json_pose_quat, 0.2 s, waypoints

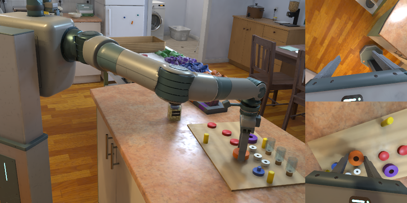R 183 -836 35, 0 0 -100, 98 19 0, 60. L 458 311 305, 0 0 -100, 0 -100 0, 128. Base. Camera -928 -935 668, 85 36 -39, 41 -91 5
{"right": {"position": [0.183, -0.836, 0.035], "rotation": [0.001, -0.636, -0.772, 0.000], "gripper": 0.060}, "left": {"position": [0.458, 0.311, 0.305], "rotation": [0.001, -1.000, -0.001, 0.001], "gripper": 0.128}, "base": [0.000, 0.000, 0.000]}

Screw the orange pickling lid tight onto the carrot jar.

{"right": {"position": [0.221, -0.812, 0.073], "rotation": [0.002, -0.612, -0.791, 0.000], "gripper": 0.050}, "left": {"position": [0.458, 0.311, 0.306], "rotation": [0.000, -1.000, 0.000, 0.000]}}
